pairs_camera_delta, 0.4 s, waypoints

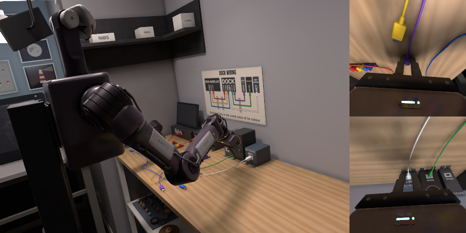R 291 174 1132, 57 71 42, -49 -11 86, 21. L -107 236 1494, 2 83 55, -93 22 -29, 17. Base. Camera 554, -15 -96 -22

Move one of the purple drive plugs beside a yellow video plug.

R: position x=+0 y=+0 z=+0 | L: position x=+0 y=+0 z=+0 grip=+15 | base forward=+0 left=+0 turn_left=+0.0
